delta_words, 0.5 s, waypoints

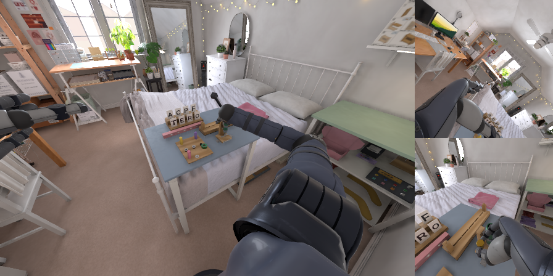R 68 429 673, -42 80 44, 73 0 69, 5, tips 15 32 124, 16 60 125, 7 44 64, -10 41 57, -21 40 52. L -245 96 195, 26 11 96, 96 -3 -26, 96, tips 15 12 123, 21 -106 124, 4 -106 125, -13 -107 122, -28 -104 102. Camera 586, 0 64 77, 100 0 0

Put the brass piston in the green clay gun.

R right 70 up 44 away 8 cw 13 close 5t501512496i502488496m500501499r500502499l500501499 L right 0
